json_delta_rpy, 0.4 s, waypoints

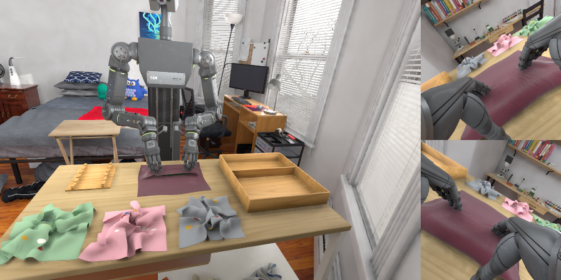R 415 -47 27, 3 24 -97, 100 0 4, 81, tips 13 -11 103, 17 89 104, 3 89 105, -10 90 102, -23 87 86. L 413 66 28, 3 -24 -97, -100 0 -3, 81, tips 12 11 103, 17 -89 104, 3 -90 105, -10 -90 102, -24 -87 86. Base. Camera 1273 -71 499, -89 26 -37, 25 96 8

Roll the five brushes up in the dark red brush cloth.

{"right": {"position": {"x": 7.4, "y": 0.2, "z": 0.3}, "rotation": {"roll": -0.1, "pitch": 0.5, "yaw": 0.0}, "thumb": {"thumb_x": 0.0, "thumb_y": -0.3, "thumb_z": 0.7}, "index": {"index_x": -0.4, "index_y": 0.9, "index_z": 0.0}, "middle": {"middle_x": 0.1, "middle_y": -0.5, "middle_z": 0.3}, "ring": {"ring_x": 0.0, "ring_y": -0.1, "ring_z": 0.0}, "little": {"little_x": -0.4, "little_y": 0.9, "little_z": -0.8}}, "left": {"position": {"x": 9.2, "y": 0.6, "z": -0.7}, "rotation": {"roll": 0.2, "pitch": 0.6, "yaw": 0.0}, "thumb": {"thumb_x": 0.1, "thumb_y": 0.1, "thumb_z": 0.0}, "index": {"index_x": 0.4, "index_y": -0.9, "index_z": -0.7}, "middle": {"middle_x": 0.1, "middle_y": 0.3, "middle_z": 0.3}, "ring": {"ring_x": -0.7, "ring_y": 0.6, "ring_z": 0.6}, "little": {"little_x": -0.2, "little_y": -0.8, "little_z": -1.1}}, "base": {"forward": 0.4, "left": 0.2, "turn_left": 0.0}}
